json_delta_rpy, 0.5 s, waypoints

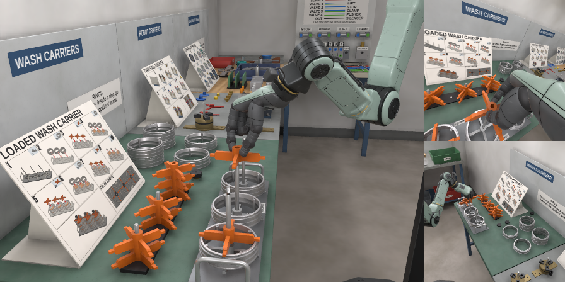R 529 333 211, 24 25 -94, 71 -70 0, 8, tips 20 37 149, 21 74 150, 8 54 76, -13 51 67. Base. Camera 449 1183 543, 16 -92 -35, -99 -16 -2

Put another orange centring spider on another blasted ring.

{"arm": {"position": {"x": 0.3, "y": 0.6, "z": -73.3}, "rotation": {"roll": 0.0, "pitch": 0.0, "yaw": -0.1}, "grip": 0.00, "thumb": {"thumb_x": 0.8, "thumb_y": 11.7, "thumb_z": -3.2}, "index": {"index_x": 1.9, "index_y": -11.4, "index_z": -3.3}, "middle": {"middle_x": 0.0, "middle_y": -0.4, "middle_z": 0.7}, "ring": {"ring_x": 0.0, "ring_y": 0.0, "ring_z": -0.1}}, "base": {"forward": -0.1, "left": 0.0, "turn_left": 0.0}}
